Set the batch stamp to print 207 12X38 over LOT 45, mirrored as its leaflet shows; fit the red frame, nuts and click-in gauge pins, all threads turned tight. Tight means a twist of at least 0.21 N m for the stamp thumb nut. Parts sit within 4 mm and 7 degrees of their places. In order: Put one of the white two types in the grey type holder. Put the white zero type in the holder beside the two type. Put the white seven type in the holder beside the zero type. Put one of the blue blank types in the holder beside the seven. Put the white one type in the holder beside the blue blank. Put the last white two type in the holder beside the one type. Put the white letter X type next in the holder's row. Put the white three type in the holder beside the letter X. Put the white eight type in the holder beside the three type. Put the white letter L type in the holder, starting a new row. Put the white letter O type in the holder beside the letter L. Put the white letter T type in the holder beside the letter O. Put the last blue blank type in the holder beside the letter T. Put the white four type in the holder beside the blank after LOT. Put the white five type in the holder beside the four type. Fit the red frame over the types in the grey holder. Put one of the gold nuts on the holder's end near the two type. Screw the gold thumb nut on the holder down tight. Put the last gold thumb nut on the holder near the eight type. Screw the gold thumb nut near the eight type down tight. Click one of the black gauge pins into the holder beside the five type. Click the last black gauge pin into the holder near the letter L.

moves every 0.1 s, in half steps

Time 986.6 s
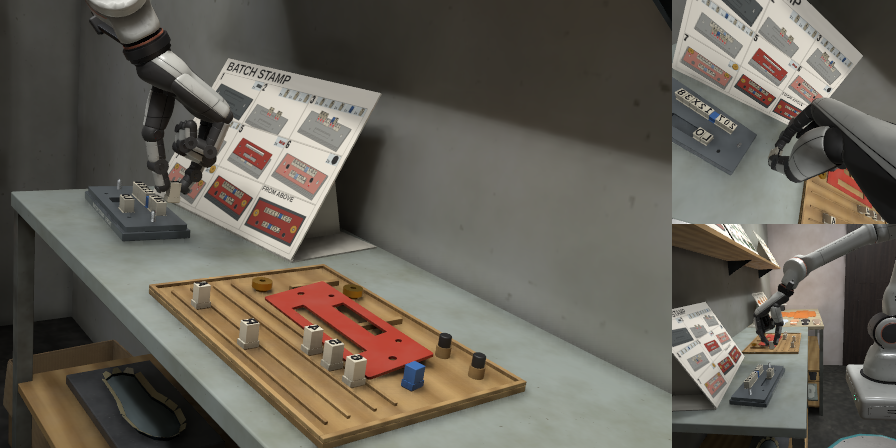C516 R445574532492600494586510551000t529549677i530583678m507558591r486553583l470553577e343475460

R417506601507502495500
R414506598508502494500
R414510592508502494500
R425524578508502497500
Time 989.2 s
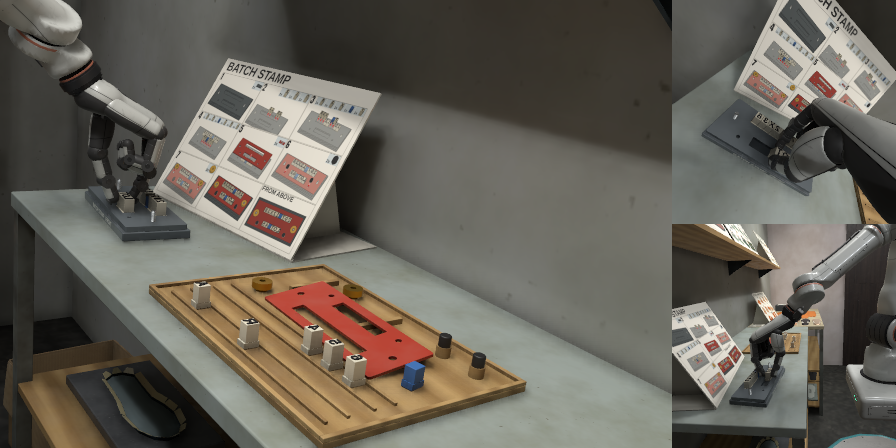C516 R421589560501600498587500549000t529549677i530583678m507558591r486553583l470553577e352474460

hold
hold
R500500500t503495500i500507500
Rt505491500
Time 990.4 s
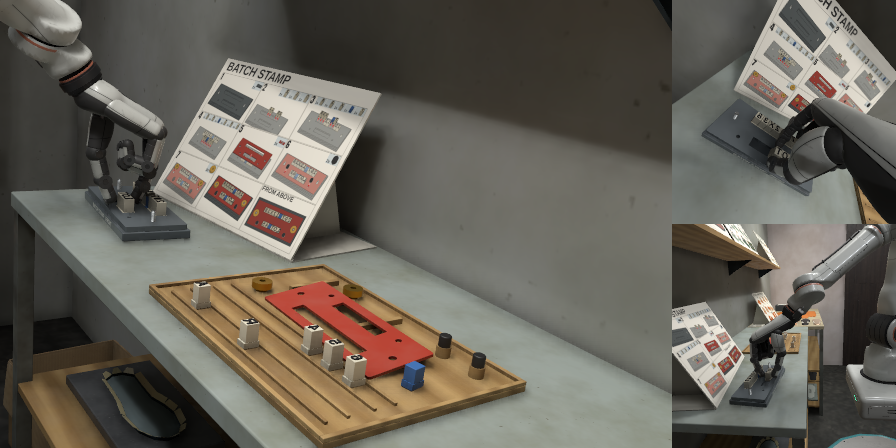C516 R421589560501600498587500549007t531545677i530587679m507558591r486553583l470553577e352474460

Rt499500500i499501499
Ri500503499
Rt499499500
Ri500503500
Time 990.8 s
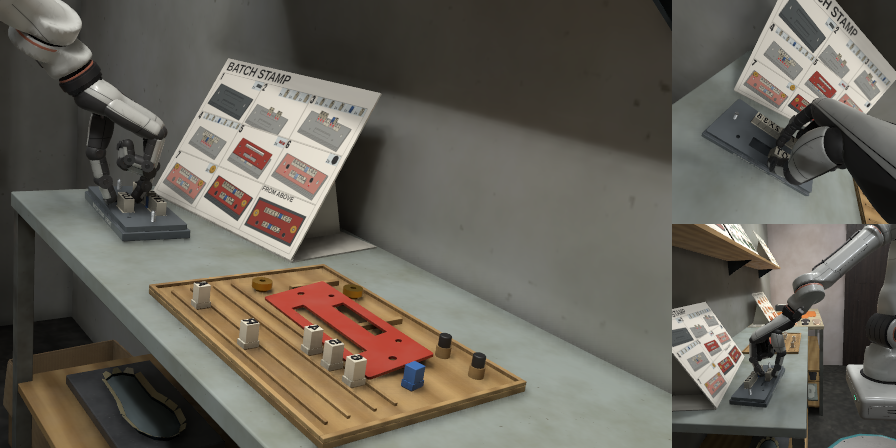C516 R421589560501600498587500549008t530544677i530589678m507558591r486553583l470553577e352474460

Ri500503501
R500484497i499503501
R501460496
R524450479500498500500t499500500i500499500
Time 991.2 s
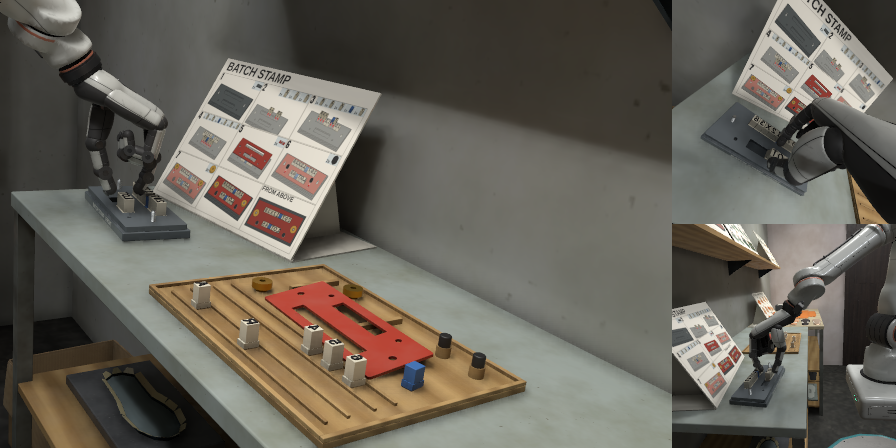C516 R422583559501600499587500550010t530544677i529592679m507558591r486553583l470553577e351475457

R557456455500496500500
R583470432499494501500
R596482420499494501500
R599490417500496500500i500499500
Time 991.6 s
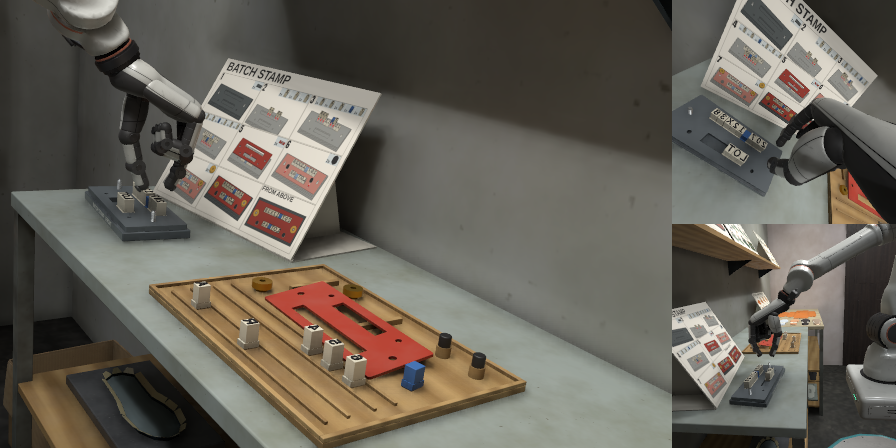C516 R439578545499600498585502553009t529544677i530590678m507558591r486553583l470553577e345475457

R599492417499496499500
R596494414499494499500
R592496413499494499500
R590496409499494499500
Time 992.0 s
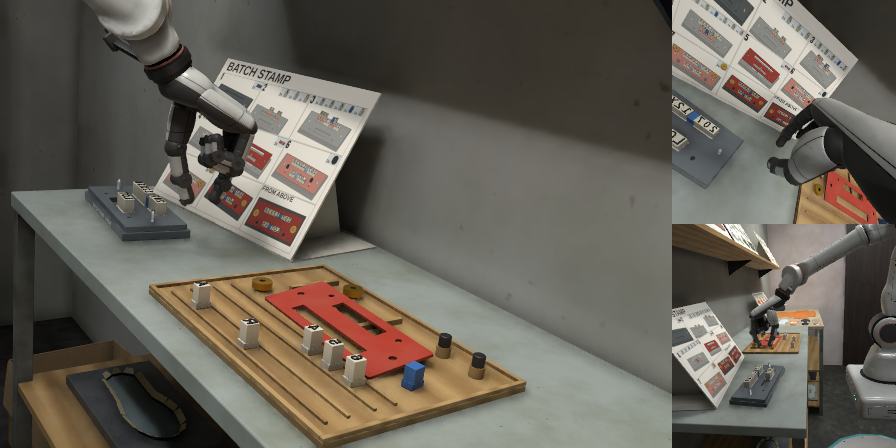C516 R460577526498600499582502557009t529544677i530589678m507558591r486553583l470553577e347474465

R589498408497494497500
R587500403497496497500
R585500396497496500500
R581500395497494500500
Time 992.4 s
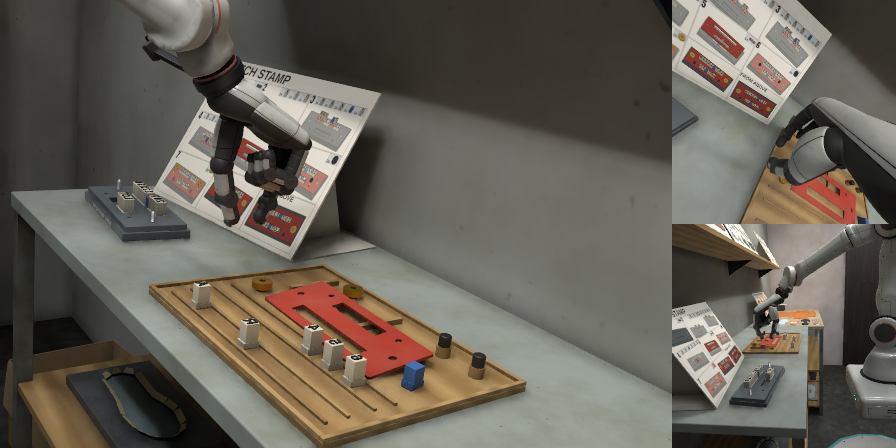C516 R479576505498600499580503560009t529544677i530589678m507558591r486553583l470553577e359474470

R578502395496494499500
R575504396496494499500
R575504396499494499500
R574504394499496499500
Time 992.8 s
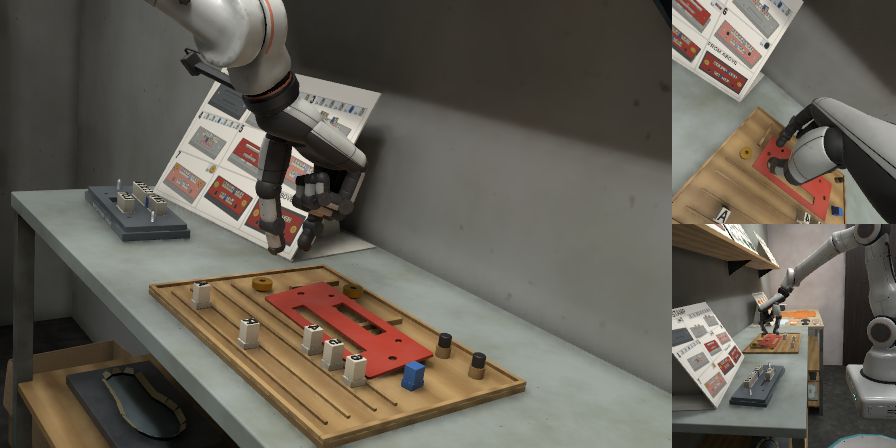C516 R496577482498600498577503564009t529544677i530589678m507558591r486553583l470553577e376476468

R574504394497496500500
R574502394497494500500
R577502394497494500500
R575504396497496500500
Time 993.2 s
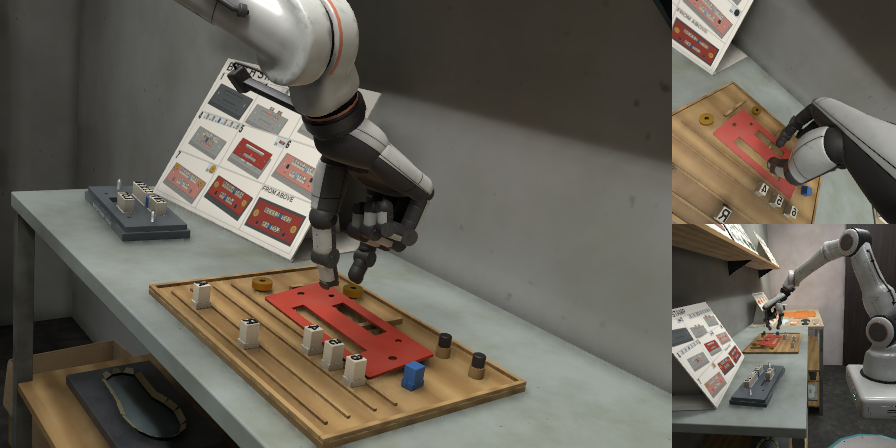C516 R513578459497600497574504568009t529544677i530589678m507558591r486553583l470553577e395483460

R572504396499496499500
R570504399499494499500
R569508403499494499500
R554518425
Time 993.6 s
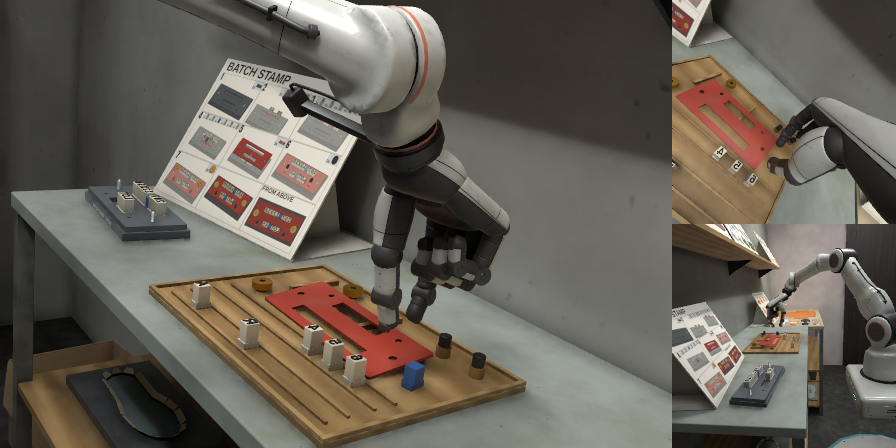C516 R526579440496600497571505571009t529544677i530589678m507558591r486553583l470553577e413496449

R532532456499498499500
R511532485
R500516500
hold
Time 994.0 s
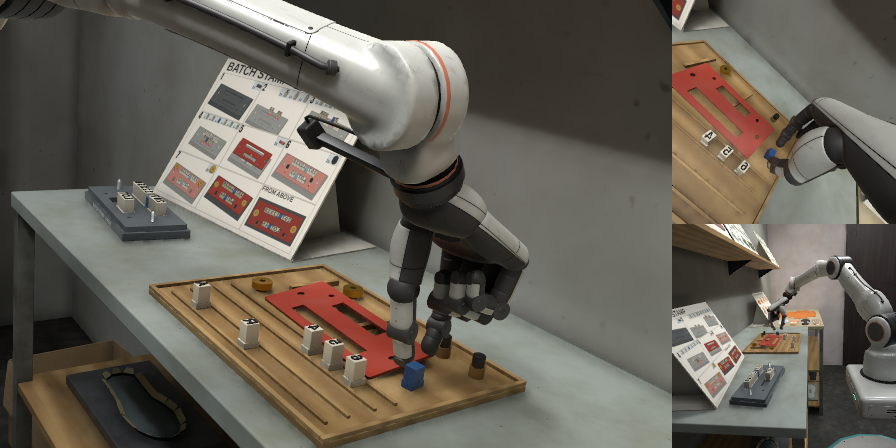C516 R531586433496600497570505571009t529544677i530589678m507558591r486553583l470553577e418503445

R499496501
R499498501
R499504501
R497516503
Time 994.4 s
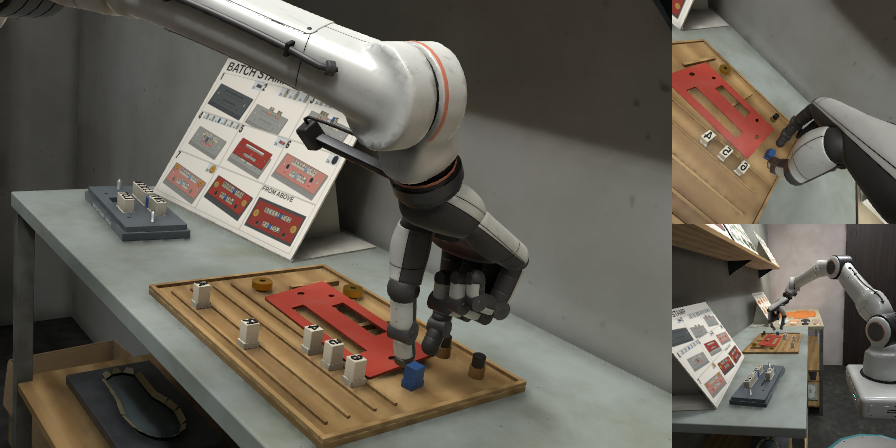C516 R531586433497600496570505571009t529544677i530589678m507558591r486553583l470553577e418503445

R497526503
R497528503500502500500
R499518504
R497508503
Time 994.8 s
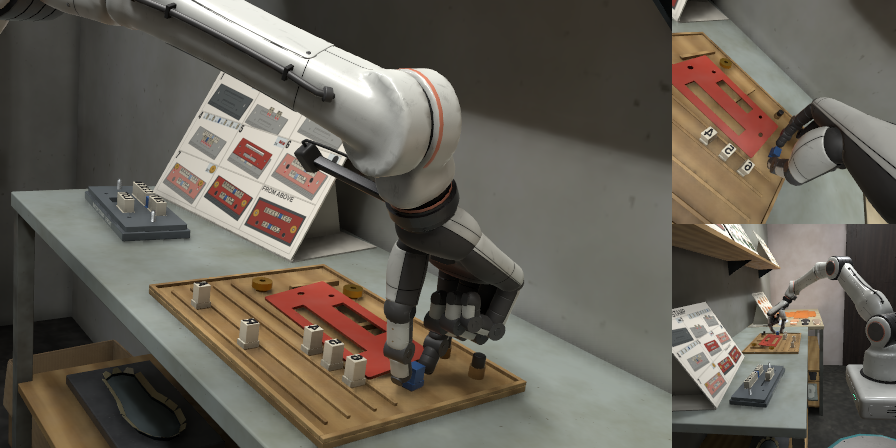C516 R531592434496600497571505571009t529544677i530589678m507558591r486553583l470553577e419503445

hold
R499498499499500499500
hold
hold
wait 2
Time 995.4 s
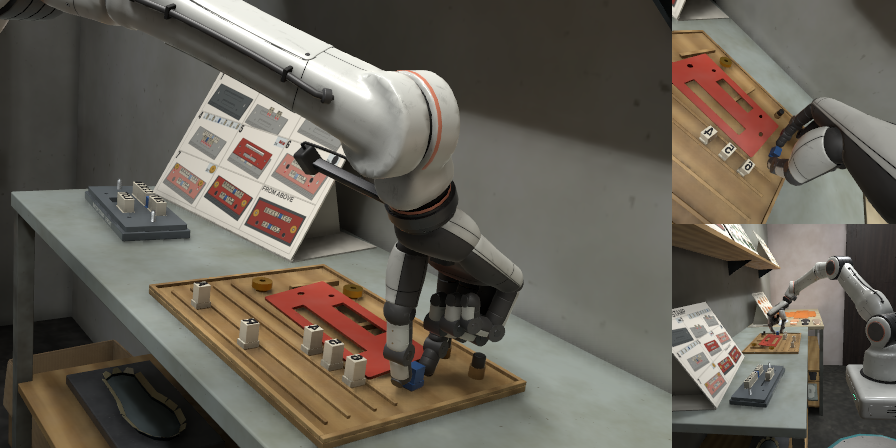C516 R531592434497600496571505570009t529544677i530589678m507558591r486553583l470553577e419503445

R494496503
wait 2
R497496500
hold
Rt500506500i500495500
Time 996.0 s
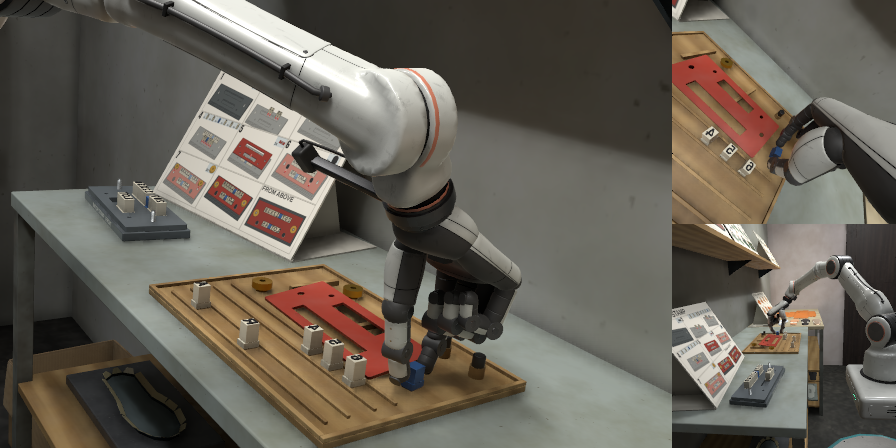C516 R530592434497600496571505571008t529544677i530589678m507558591r486553583l470553577e418503446

Ri500493500
hold
Rt500501500
Rt499502500i500497499
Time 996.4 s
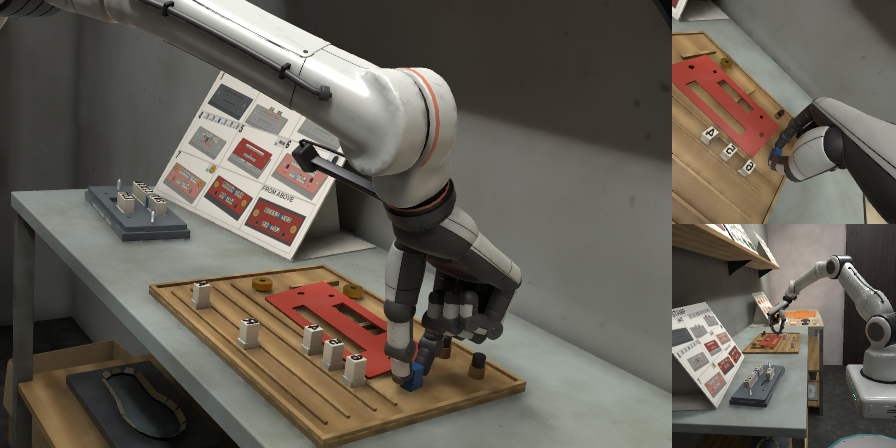C516 R531592434497600496571505570001t529548677i530584679m507558591r486553583l470553577e418503446

Ri500495498
Rt499504499
Ri500495498
Rt501506498
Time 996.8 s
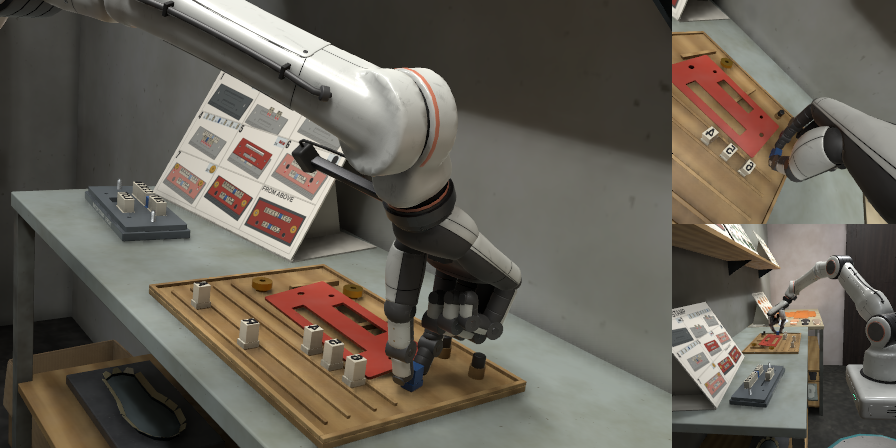C516 R530592434497600496571505570000t528548677i530582678m507558591r486553583l470553577e418503446

Rt502506498
hold
hold
R499474501
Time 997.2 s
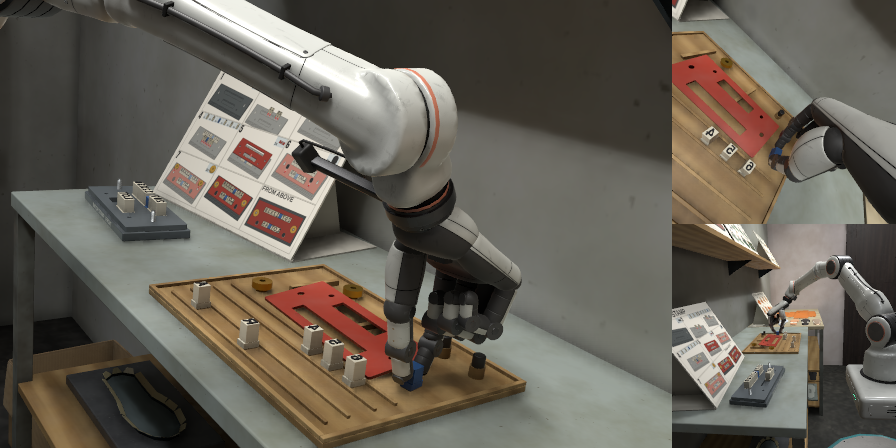C516 R530591434497600496571505571000t529549677i530583678m507558591r486553583l470553577e418503446

R495446506
R477426525
R457430548500502500500
R436450574499506501500
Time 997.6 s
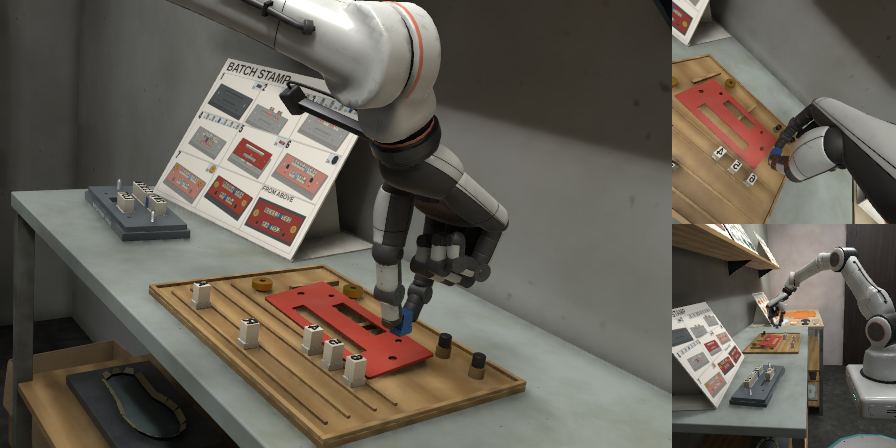C516 R525577441497600496572505570000t529549677i530583678m507558591r486553583l470553577e412495449

R420478592499506501500
R412492601501504501500
R413492597501506501500
R413492599501506501500
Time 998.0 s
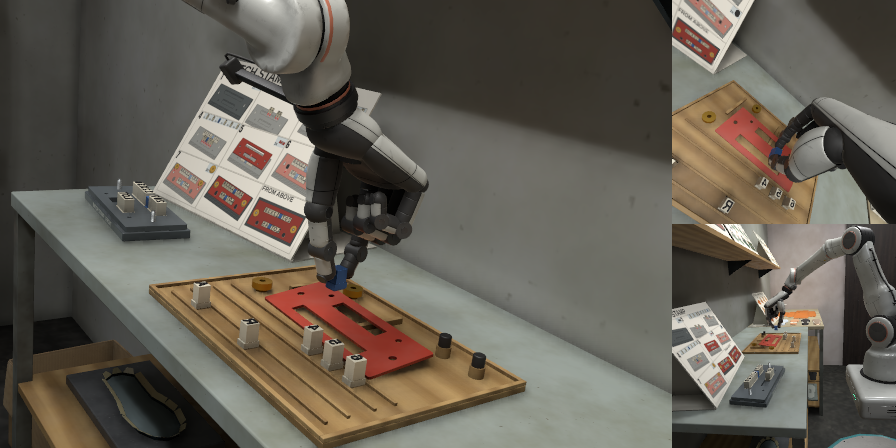C516 R509576460497600496575505566000t529549677i530583678m507558591r486553583l470553577e392481460

R415492601501504501500
R413494599500504503500
R414494598500506503500
R413496599501506501500
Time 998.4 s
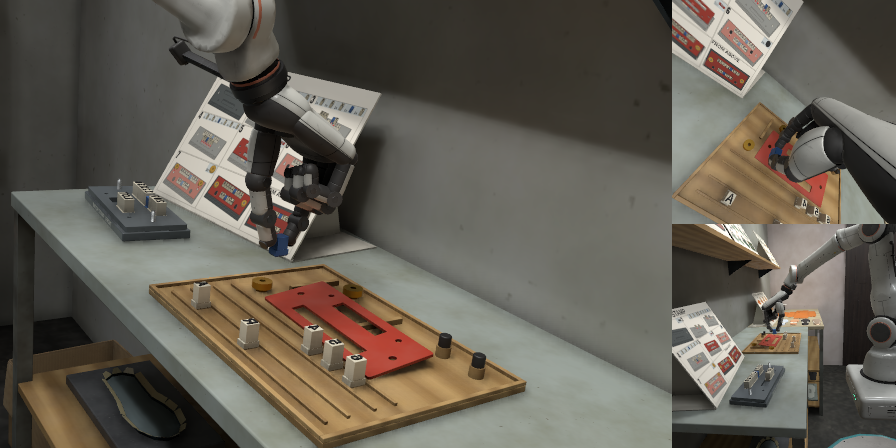C516 R488574484497600495578505562000t529549677i530583678m507558591r486553583l470553577e372475468

R413496599501504501500
R414496598501504501500
R416498599501506501500
R415498601501506501500
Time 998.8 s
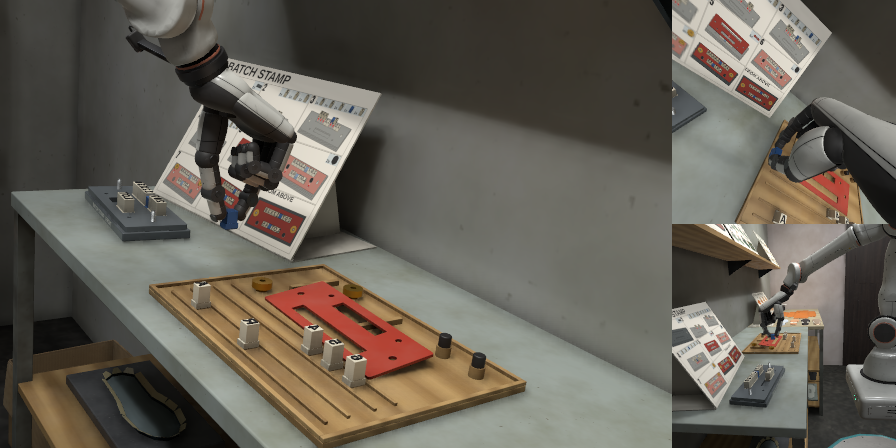C516 R469574506497600495581505559000t529549677i530583678m507558591r486553583l470553577e353474469

R415500601501504501500
R414500598501504501500
R414502598503506503500
R417502598503506503500
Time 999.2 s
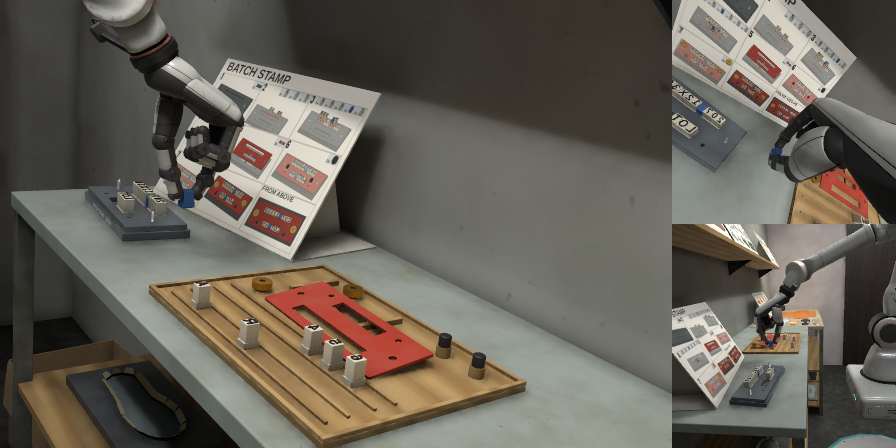C516 R450575527497600495583505555000t529549677i530583678m507558591r486553583l470553577e342475462

R416502599503506503500
R416504596503506503500
R414504598503506503500
R416504599
